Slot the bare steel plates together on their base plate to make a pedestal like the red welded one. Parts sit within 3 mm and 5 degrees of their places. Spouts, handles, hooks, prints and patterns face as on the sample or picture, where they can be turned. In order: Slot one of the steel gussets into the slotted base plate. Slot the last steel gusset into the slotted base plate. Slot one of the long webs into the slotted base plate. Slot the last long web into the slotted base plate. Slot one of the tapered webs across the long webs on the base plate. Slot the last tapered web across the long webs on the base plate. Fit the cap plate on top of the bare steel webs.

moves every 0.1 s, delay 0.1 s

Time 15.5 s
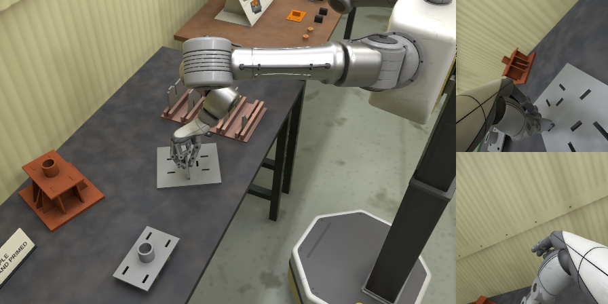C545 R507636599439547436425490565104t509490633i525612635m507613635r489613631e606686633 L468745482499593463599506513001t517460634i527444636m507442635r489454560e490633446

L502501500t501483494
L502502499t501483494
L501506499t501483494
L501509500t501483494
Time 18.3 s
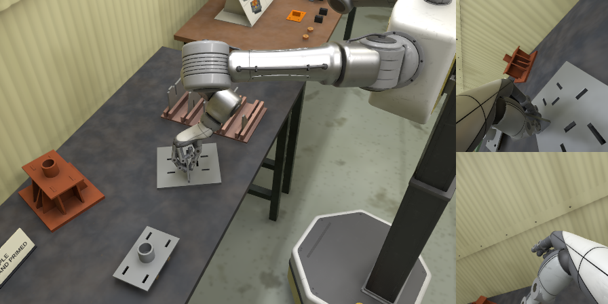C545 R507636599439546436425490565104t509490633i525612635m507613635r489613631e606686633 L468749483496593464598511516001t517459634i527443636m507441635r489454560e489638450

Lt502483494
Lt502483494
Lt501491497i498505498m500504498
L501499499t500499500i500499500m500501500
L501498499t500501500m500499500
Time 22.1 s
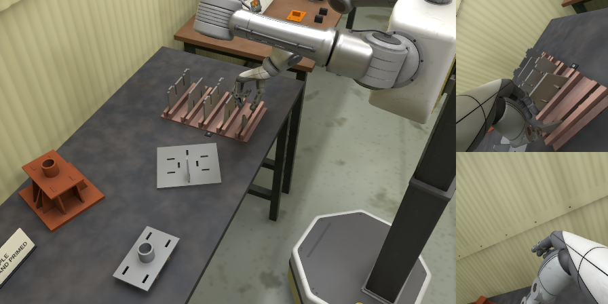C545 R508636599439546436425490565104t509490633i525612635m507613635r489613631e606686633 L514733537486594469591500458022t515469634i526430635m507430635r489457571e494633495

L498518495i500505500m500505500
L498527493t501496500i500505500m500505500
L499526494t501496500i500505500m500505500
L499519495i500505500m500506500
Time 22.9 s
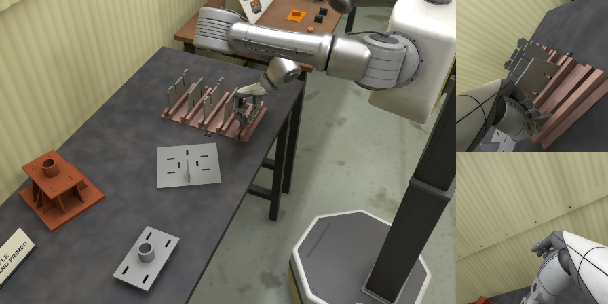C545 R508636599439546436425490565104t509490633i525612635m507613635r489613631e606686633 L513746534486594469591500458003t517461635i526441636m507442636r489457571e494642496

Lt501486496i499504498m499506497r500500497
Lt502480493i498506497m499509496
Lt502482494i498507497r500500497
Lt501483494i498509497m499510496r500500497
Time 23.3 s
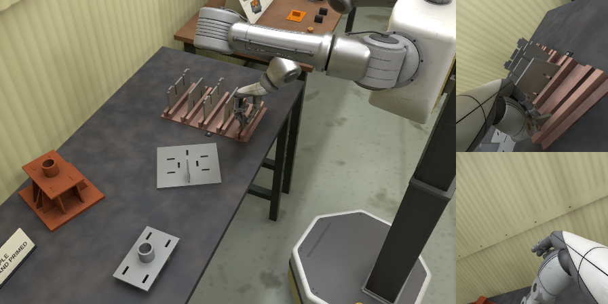C545 R507636599439546436425490565104t509490633i525612635m507613635r489613631e606686633 L513746534486594469591500458001t517459634i526442636m507442636r489457569e494642496

Lt501483494r500500497
Lt501483494r500500497
Lt501483494m500509495r500499497
L501488499t501483494i498508496r500499497
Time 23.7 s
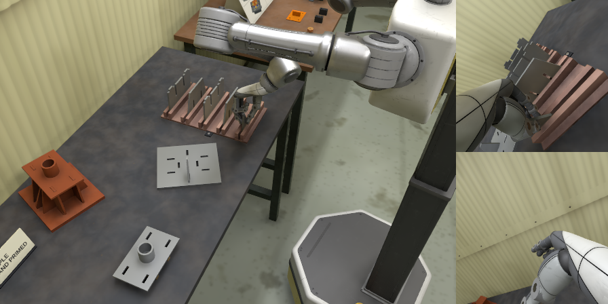C545 R508636599439546436425490565104t509490633i525612635m507613635r489613631e606686633 L513746534486594469591500458001t517459634i526442636m506443636r489457565e494642496

L500473499t501483493r500499497
L491469494500497501500t501483494r500499498
L480474487500494501500t501483494r500499498
L469483480500491500500t501483494r500498499
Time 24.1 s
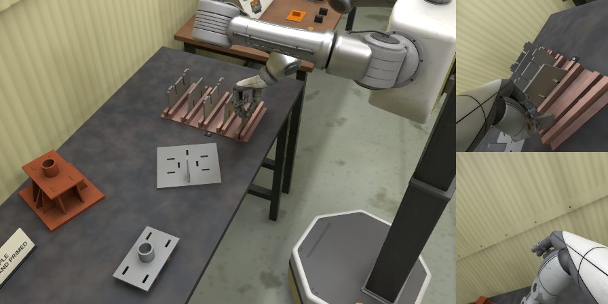C545 R508636599439546436425490565104t509490633i525612635m507613635r489613631e606686633 L511738533486594469592501460001t517459634i526442635m507443636r489455562e493635493

L461490476500488500500t501483494
L458495474500486501500t501483494
L458497475500487501500t501483494
L459500476500487501500t500483494
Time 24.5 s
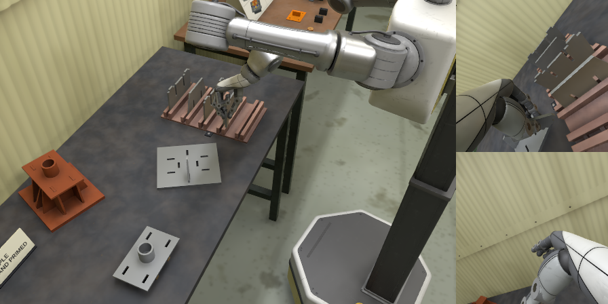C545 R507636599439546436425490565104t509490633i525612635m507613635r489613631e606686633 L496733524491594467597501476001t517460634i526442635m507443636r489454561e490630478

L460503476500487501500t500483494
L460507475500487502500t500483494
L460510476500487502500t500483494m500508496
L467514480500489501500t500483494
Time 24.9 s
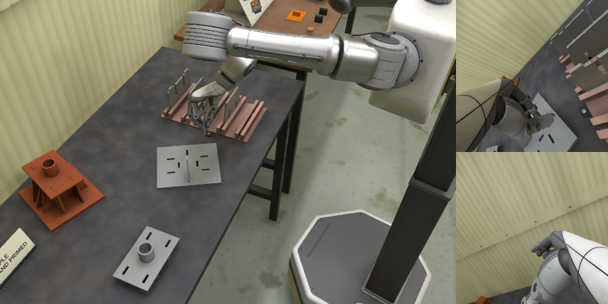C545 R507636599439546436425490565104t509490633i525612635m507613635r489613631e606686633 L477735514497594466600502495001t517460634i526442635m507443636r489453561e489630466

L476517485500493501500t500483494
L487515491500497501500t500483494
L495511497t500483494
L500505500t500483494i498508497
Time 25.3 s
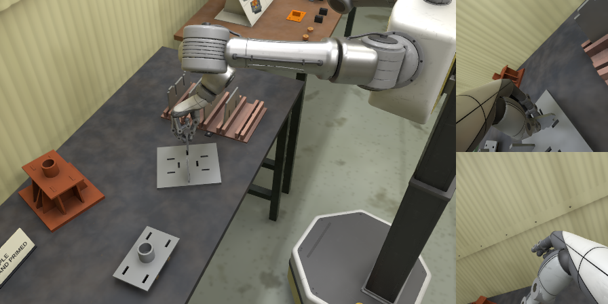C545 R507636599439547436425490565104t509490633i525612635m507613635r489613631e606686633 L466742507500594465600502507001t517460634i526442635m508443636r489453561e489635462

Lt500483494
Lt500483494
Lt500483494
Lt500483494
Lt500483494
Lt500483494
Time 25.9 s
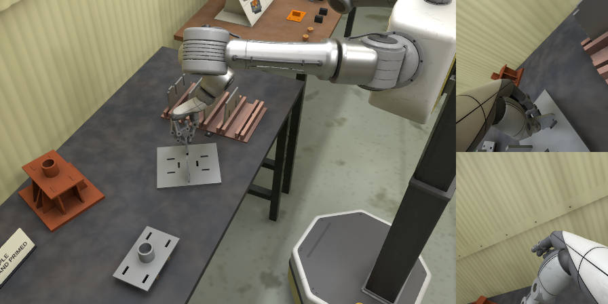C545 R507636599439546436425490565104t509490633i525612635m507613635r489613631e606686633 L466744507500594466600503507001t517459634i526442635m508443636r489453561e488636463

Lt500483494
Lt500483494
Lt500483494
Lt500483494
Lt500483494
Lt500483494
L501500501498501498500t500483494
L501502501497502497500t500483494
L501502500t500483494
L501502500t500483494
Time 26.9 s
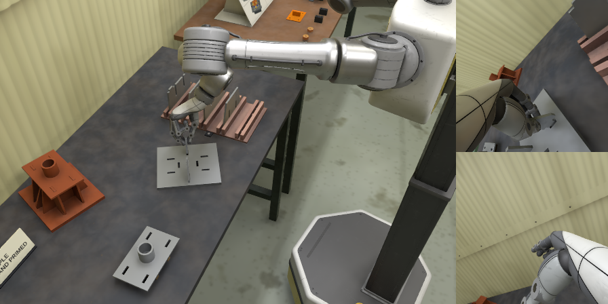C545 R507636599439546436425490565104t509490633i525612635m507613635r489613631e606686633 L466745507502593463600500505001t517459634i526442635m508443636r489453561e488637464

L501502500t500483494
L502503499t500483494
L502507499t500483494
L501508500t500483494
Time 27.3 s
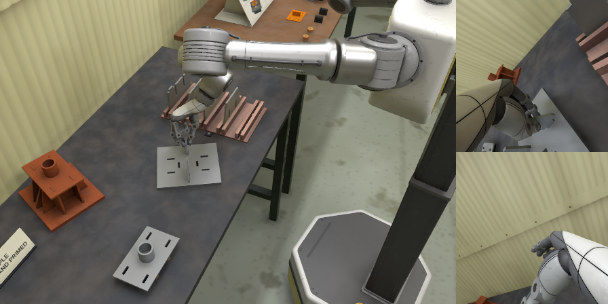C545 R507636599439546436425490565104t509490633i525612635m507613635r489613631e606686633 L466746507501593463600500505001t517459634i526442635m508443636r489453561e488638464

L501504500t500483494
Lt500483494
Lt500483494
Lt500483494
Lt500490497i499504499m499505498
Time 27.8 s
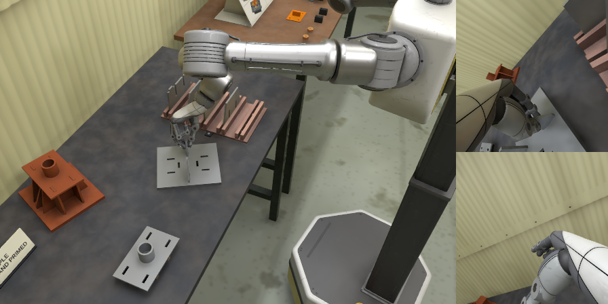C545 R507636599439546436425490565104t509490633i525612635m507613635r489613631e606686633 L466748507501593463600500505001t517459634i525442635m508443636r489453561e488639465

Lt500498500i500501500m500501500
L501498499t500501500i500499500m500499500
hold
Lt500500499i500499499m500499499
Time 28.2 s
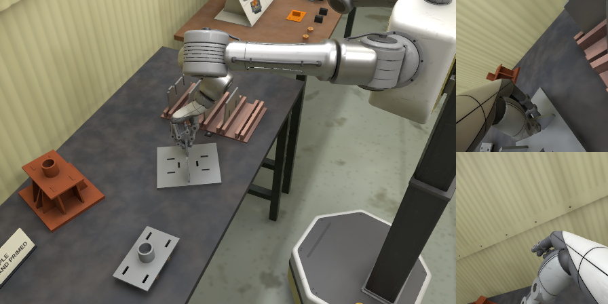C545 R507636599439546436425490565104t509490633i525612635m507613635r489613631e606686633 L466748507502593463600500505004t517461635i526441636m508442636r489453561e488639465

Lt500501500i500499500
Lt499504500i500496500m500496500
L501495501t500503500i500498500m500497500r500501502
L501480504t499505500i500495500m500493500r500502504
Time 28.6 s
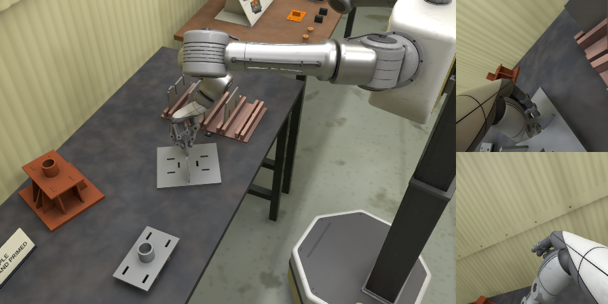C545 R507636599439546436425490565104t509490633i525612635m507613635r489613631e606686633 L466748507502593463600500505009t516464634i526438635m508439636r489453561e488639464

L502465509t499506500i500492500m499491500r500502506e502478501
L505460516500503499500m499492500r500502507e503474505
L509463524501506499500i500495500r500501506e503479508
L514469534502509500500t500501500
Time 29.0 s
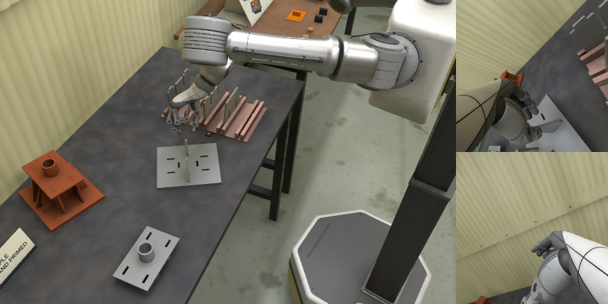C545 R507636599439546436425490565104t509490633i525612635m507613635r489613631e606686633 L467734512501593464600500502023t515470634i526431635m507430636r489456568e489631464

L518475541502511500500r500500502
L520479545502512499500
L522483547502513499500t500499500
L523488547502513500500
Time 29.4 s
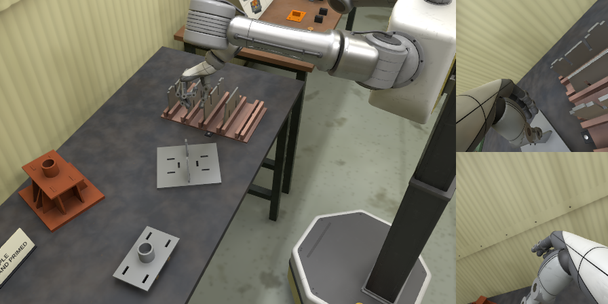C545 R507636599439546436425490565104t509490633i525612635m507613635r489613631e606686633 L474724530496594467599499485025t515470634i526429635m507429636r489457571e491625472

L523492547502513500500
L523496547502513500500
L521500546502511500500
L518506539501509500500
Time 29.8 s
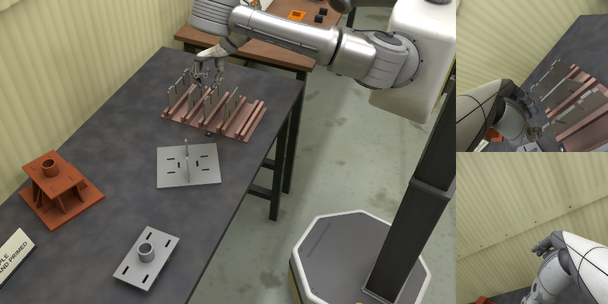C545 R507636599439546436425490565104t509490633i525612635m507613635r489613631e606686633 L483721551490595470594500467024t515469634i526429635m507429636r489457571e493624485

L514511529501506500500
L508511515
L503510504
L501506499
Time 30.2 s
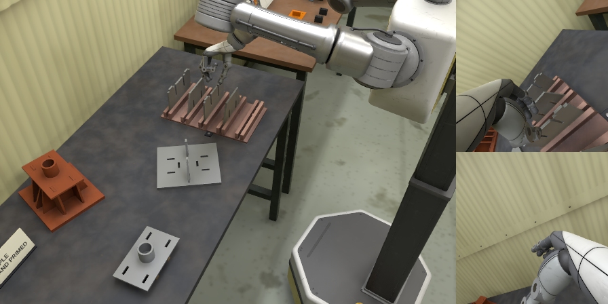C545 R508636599439546436425490565104t509490633i525612635m507613635r489613631e606686633 L488726562487595471592500460024t515469634i526429635m507429636r489457571e496628497

hold
hold
hold
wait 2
L500499498
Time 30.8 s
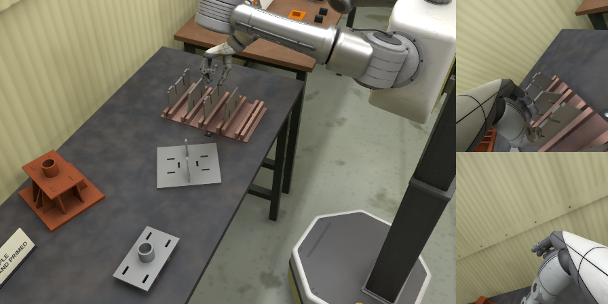C545 R508636599439546436425490565104t509490633i525612635m507613635r489613631e606686633 L488727562488595472592500460024t515469634i526429635m507429636r489457571e495629497

hold
hold
L500500498m500501500
L500505497t501496500i500503500m500504500
L500510496500501500500t501495500i500504500m500505500
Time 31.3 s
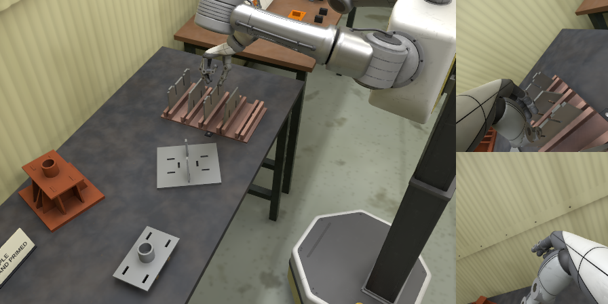C545 R508636599439546436425490565104t509490633i525612635m507613635r489613631e606686633 L488727562488595472592500460024t515469634i526429635m507429636r489457571e495629497

L499515496t501495500i500504500m500506500
L499517496t501496500i500504500m500506500
L500515496t501496500i500504500m500506500
L500510497t501496500i500504500m500506500
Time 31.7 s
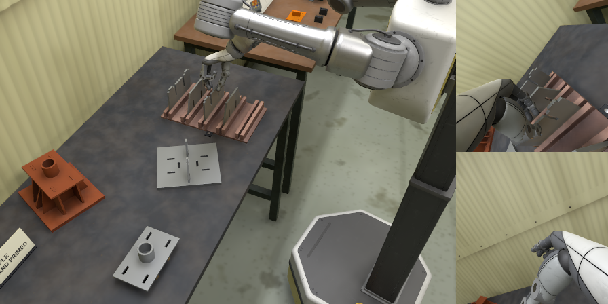C545 R508636599439546436425490565104t509490633i525612635m507613635r489613631e606686633 L487733561488595472591500459013t516464634i526434635m507436636r489457571e495633497

L500505498t501496500i500505500m500506499
L501501499t501496500i500505500m500505499
Lt500501500i500505500m500500499
Li500505500
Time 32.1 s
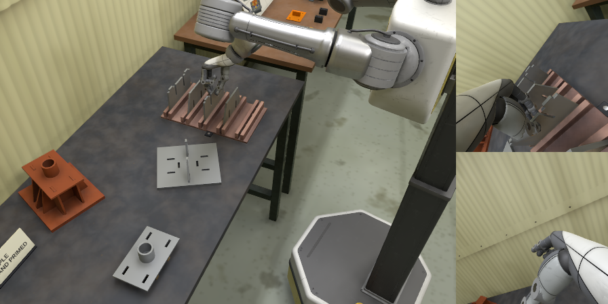C545 R508636599439546436425490565104t509490633i525612635m507613635r489613631e606686633 L487736560487595472591500459004t517461635i526440635m507442636r489457571e495635497

Lt501492498i499502499m500504498
Lt503477492i498507496m499510495r500500498
Lt504466485i497512494m498515493r500500497
Lt504465483i496516493m498517491r500500497
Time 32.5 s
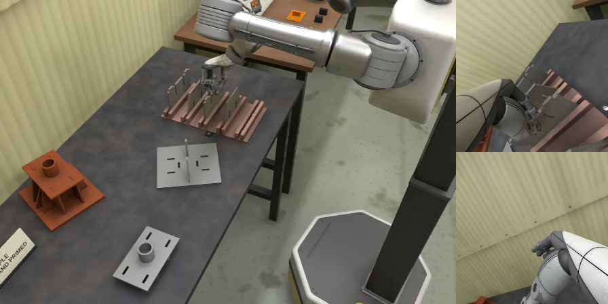C545 R507636599439546436425490565104t509490633i525612635m507613635r489613631e606686633 L487736560487595472591500459001t517460634i526442635m507442635r489457571e495635497

Lt504466484r500500497
Lt504466483m502517490r500500497
Lt507467484r500503496
hold
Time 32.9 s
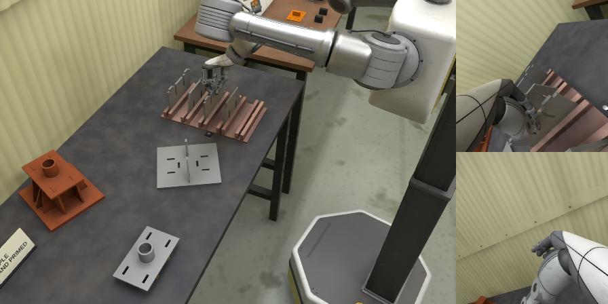C545 R508636599439546436425490565104t509490633i525612635m507613635r489613631e606686633 L487736560487595472591500459000t517458634i524442635m507442635r489456566e495635497

Lm497518490
hold
hold
hold
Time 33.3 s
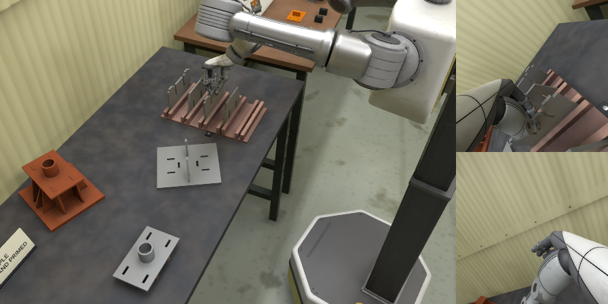C545 R508636599439546436425490565104t509490633i525612635m507613635r489613631e606686633 L487736560487595472591500459000t517458634i524442635m507443635r489459564e495635497

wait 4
L501495499
L501489499
L500481499
L500474497
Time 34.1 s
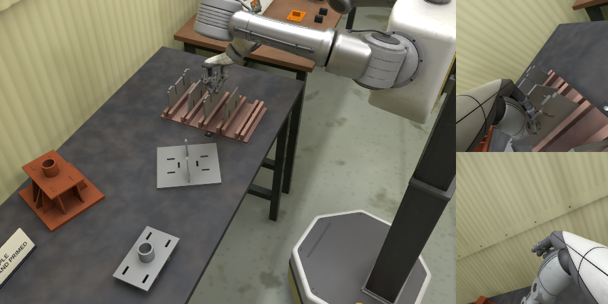C545 R507636599439546436425490565104t509490633i525612635m507613635r489613631e606686633 L487734560487595472591500459000t517458634i524442635m507442635r489459564e495634497

L499465487500503501500
L496461475500508501500
L492461463500514500500
L490464455500519500500
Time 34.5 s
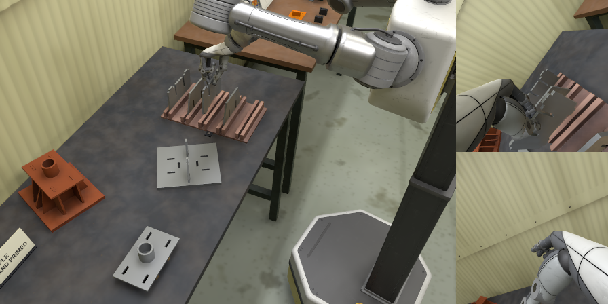C545 R508636599439546436425490565104t509490633i525612635m507613635r489613631e606686633 L485720553484595473587501451000t517458634i524441635m507443635r489459564e494624488

L489468450500521500500e502472428
L489471448500522500500e508477423
L489475448500522500500e514484419
L488479447500522501500e521490419
